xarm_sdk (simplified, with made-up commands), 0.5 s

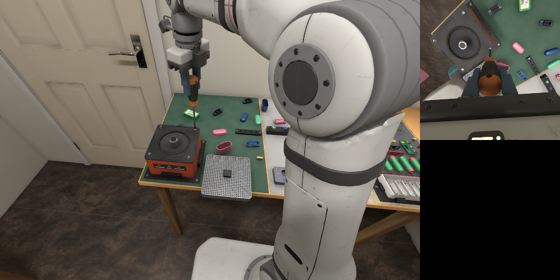R 473 281 272, 0 0 -100, 87 -50 0, 31. Base. Head 8 48. Camera 2 161 579, 66 9 -74, 14 -99 0
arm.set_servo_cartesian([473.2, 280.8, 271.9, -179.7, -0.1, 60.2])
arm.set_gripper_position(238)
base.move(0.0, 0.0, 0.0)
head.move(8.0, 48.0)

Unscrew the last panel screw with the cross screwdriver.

arm.set_servo_cartesian([473.9, 281.0, 262.0, -180.0, 0.0, 77.5])
arm.set_gripper_position(167)
